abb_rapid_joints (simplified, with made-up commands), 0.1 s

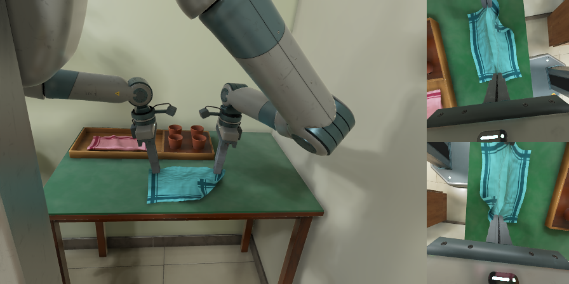R joints -5 48 -11 102 51 -83 111, 409 -457 78, 1 11 -99, 99 -10 0, 2. L joints 46 -12 -90 69 -131 73 -13, 429 -257 78, -1 -19 -98, -100 10 -1, 2. Torso joints 945. Base. Camera -385 -221 591, 86 -23 -45, -21 -97 9
T_ROB_R: MoveAbsJ [-4.9,47.9,-10.9,102.0,51.2,-83.0,111.5], v10, fine, tool0;
T_ROB_R: g_MoveTo 1.8;
T_ROB_L: MoveAbsJ [46.3,-11.7,-90.4,69.0,-131.5,72.6,-12.6], v10, fine, tool0;
T_ROB_L: g_MoveTo 1.9;
Set_torso [945.1];
Set_base [0.0,0.0,0.0];

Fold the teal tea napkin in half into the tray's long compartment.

T_ROB_R: MoveAbsJ [-5.0,51.7,-7.3,109.4,55.8,-88.7,115.4], v300, fine, tool0;
T_ROB_R: g_MoveTo 0.3;
T_ROB_L: MoveAbsJ [50.9,-11.7,-88.5,75.8,-128.4,81.0,-8.5], v300, fine, tool0;
T_ROB_L: g_MoveTo 1.8;
Set_base [-0.1,0.0,0.0];
